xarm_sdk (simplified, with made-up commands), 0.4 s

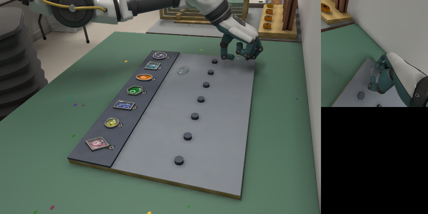R 721 -342 21, 0 0 -100, 86 -51 0, 15, tips 17 25 106, 17 68 107, 7 43 66, -10 40 59, -21 40 53. Base. Camera 308 -923 380, 23 78 -59, 94 -34 -8
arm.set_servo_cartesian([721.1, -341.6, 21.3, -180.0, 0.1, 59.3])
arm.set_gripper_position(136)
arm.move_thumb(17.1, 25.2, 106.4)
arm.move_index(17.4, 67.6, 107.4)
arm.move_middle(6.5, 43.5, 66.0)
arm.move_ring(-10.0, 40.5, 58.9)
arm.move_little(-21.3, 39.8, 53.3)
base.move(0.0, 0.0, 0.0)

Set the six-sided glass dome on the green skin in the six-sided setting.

arm.set_servo_cartesian([670.2, -344.4, 38.5, -180.1, 0.1, 63.2])
arm.set_gripper_position(5)
arm.move_thumb(17.7, 28.8, 105.1)
arm.move_index(18.1, 62.6, 105.7)
arm.move_middle(6.5, 44.5, 64.0)
arm.move_ring(-10.1, 41.4, 57.4)
arm.move_little(-21.4, 40.8, 52.3)
